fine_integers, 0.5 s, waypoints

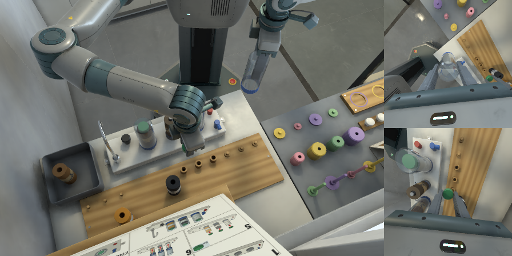R 608 -63 149, -1 0 -100, 92 38 -1, 33. L 409 135 286, 0 0 -100, 99 -14 0, 57. Base. Camera 933 -56 964, -43 1 -90, -1 100 1
60834,-6319,14855,-17406,-26021,149,3315,40899,13524,28606,23664,20637,12,5701,0,0,0

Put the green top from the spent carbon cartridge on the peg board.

68296,-2248,3855,-17471,-26104,-37,2518,40876,13479,28621,23521,20800,48,4550,-14,-34,-2
